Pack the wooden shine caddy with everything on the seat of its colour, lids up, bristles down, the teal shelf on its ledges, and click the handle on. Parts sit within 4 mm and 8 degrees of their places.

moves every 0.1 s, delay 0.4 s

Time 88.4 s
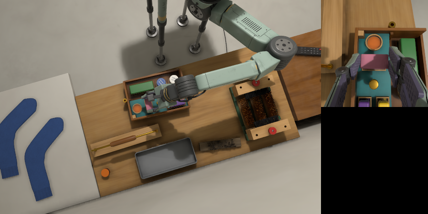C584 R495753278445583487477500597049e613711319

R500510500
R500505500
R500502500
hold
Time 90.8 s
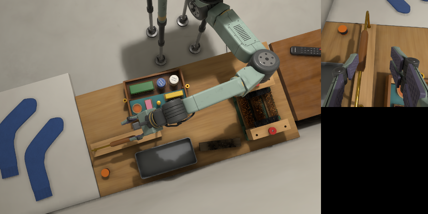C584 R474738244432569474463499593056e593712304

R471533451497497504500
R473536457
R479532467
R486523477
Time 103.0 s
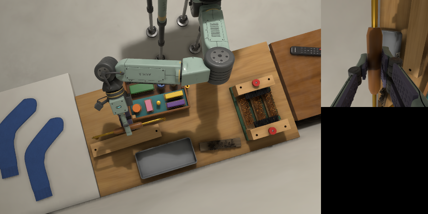C584 R480731257521557421485582555020e557690303

R532509547501501499500e521502504
R524513536
R516513523
R507509511
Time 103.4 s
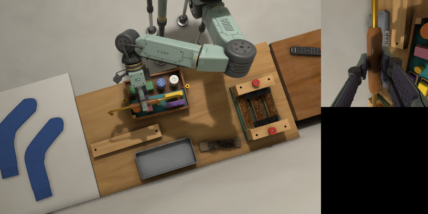C584 R493731277519557420486582555020e568687306

hold
R500501501
hold
R500500500
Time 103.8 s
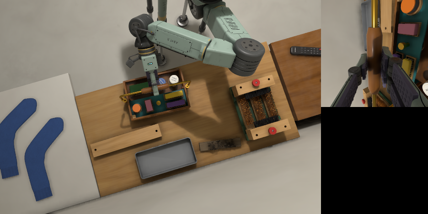C584 R502736291519557420487582555020e574688308

hold
R500501500
R500503500
R500505500
R500506500
R500506501
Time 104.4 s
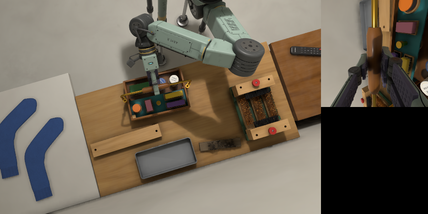C584 R502736291519557420487582556020e574688307

R500506501
R500506500
R500505500
R500505500
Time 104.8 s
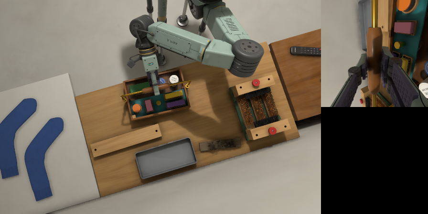C584 R502738291519557420487582556020e574688307

R500505500
R500506500
R500506501
R500506501
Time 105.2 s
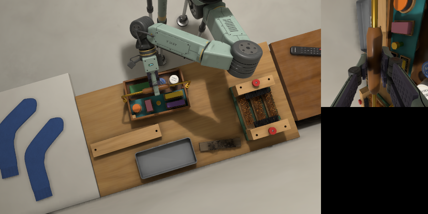C584 R502741291519557420487582556020e573689306

R500505500
R500506500
R500506500
R500506500
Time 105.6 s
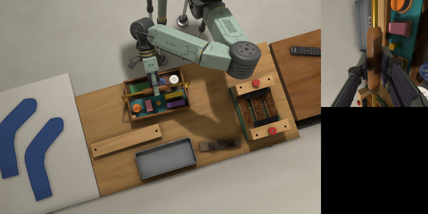C584 R502744291519557420487582555020e572690306

R500505501
R500505501
R500507500
R500509500
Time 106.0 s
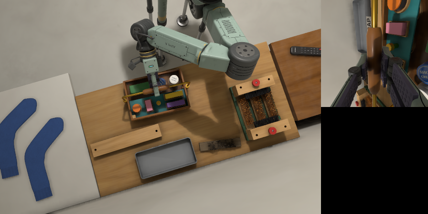C584 R502746291519557420487582556020e572691305

R501511500
R501513500
R500500500501500500500
hold
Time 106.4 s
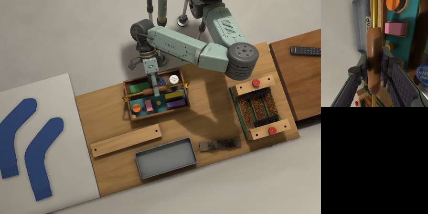C584 R502746291519556420487583555020e571691305

hold
hold
hold
hold
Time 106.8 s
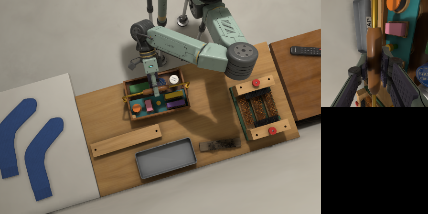C584 R502747291519556419487583554020e571690305

R500500501502501500500
R500499501
R500498501
R500497501
hold
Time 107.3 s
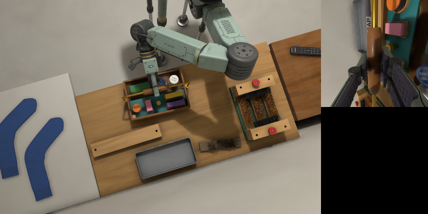C584 R502747291519556420487583555020e571690305

hold
hold
hold
R500499501500500500516
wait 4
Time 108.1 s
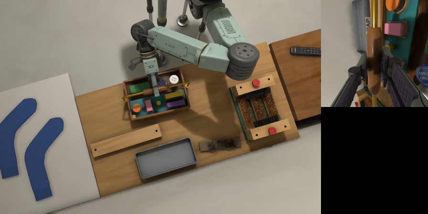C584 R502747291519557420487582556020e572691305

hold
R500499502501500500511
R498494510
R496486519500500500500
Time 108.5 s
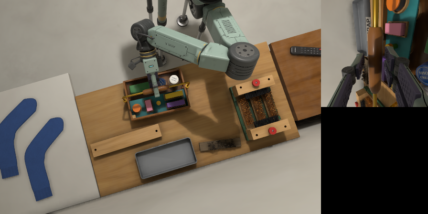C584 R502746291519557420487582555037e572690305

R494477526499501500500
R493470527500504500500e492481511
R494459519501513500500e516488512
R496451509500521500500e537502509
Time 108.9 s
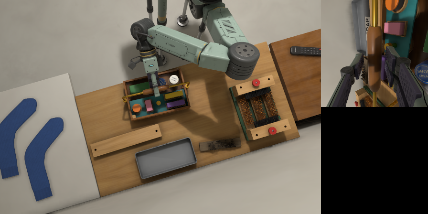C584 R502745293519558420487582556041e571690305

R499459501500520500500e538512504
R500470499499515500500e527512502
R499483499499508499500e514507501
R500494499
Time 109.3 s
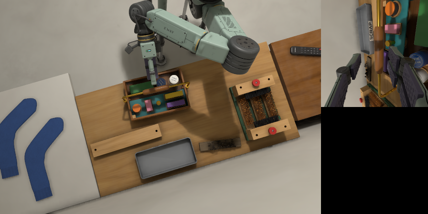C584 R499730303508558419494582557047e575685310

R500499499500500500500
hold
hold
hold
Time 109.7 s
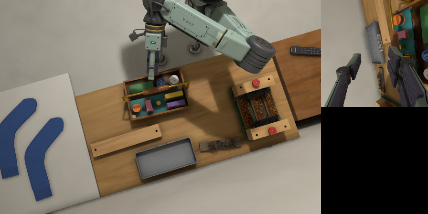C584 R499719303493557418505582557047e582688310

hold
hold
hold
hold
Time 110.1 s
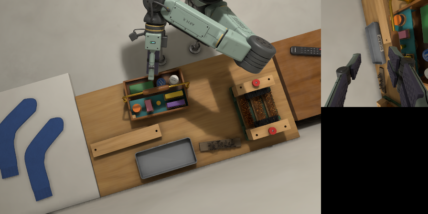C584 R499719303493558418505582557047e583689310

hold
hold
hold
hold
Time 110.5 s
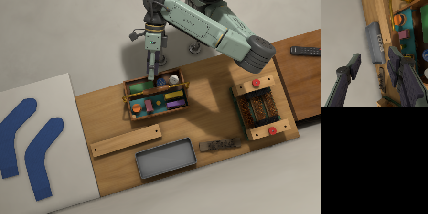C584 R499719303493557418505582557047e582689310

done
